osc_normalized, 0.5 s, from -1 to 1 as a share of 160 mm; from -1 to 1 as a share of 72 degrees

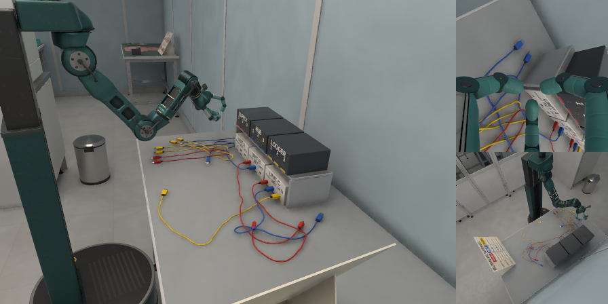R 642 0 142, 74 -23 -64, 3 -93 37, 26, tips 0 -21 136, 18 10 136, -19 11 137. Base. Camera -51 -1184 596, 48 77 -42, 86 -52 3

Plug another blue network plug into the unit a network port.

[0.144, 0.017, 0.046, 0.018, 0.087, -0.030, 0.65, 0.000, 0.000, 0.000, 0.000, 0.000, 0.000, 0.000, 0.000, 0.000, 0.000, 0.000, 0.000]
